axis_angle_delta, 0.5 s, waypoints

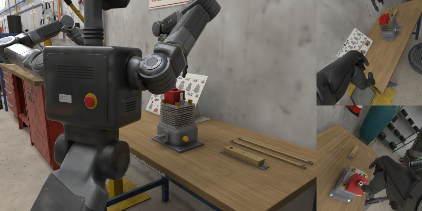R 410 -139 1081, 0 0 -100, -51 -86 0, 40, tips 15 9 125, 15 85 125, 6 44 74, -10 41 66, -21 40 59. L 413 363 1113, -1 0 -100, -50 87 1, 12, tips 17 -28 106, 17 -67 108, 6 -43 74, -10 -40 66, -21 -39 59. Base. Camera -688 -572 1233, 87 42 -24, 44 -90 -1

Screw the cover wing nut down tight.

right position: -0.1 -4.3 1.7; rotation: 0.00 0.00 1.00 34.3; gripper: 4.3; thumb: 0.0 -0.3 0.0; index: 0.0 0.1 0.0; middle: 0.0 0.0 0.0; ring: 0.0 0.0 0.0; little: 0.0 0.0 0.0
left position: 0.0 0.0 0.0; rotation: 0.11 -0.99 -0.02 0.1; gripper: 1.2; thumb: 0.0 0.0 0.0; index: 0.0 0.1 0.0; middle: 0.0 0.0 0.0; ring: 0.0 0.0 -0.1; little: 0.0 0.0 0.0
base: 0.0 0.0 0.0
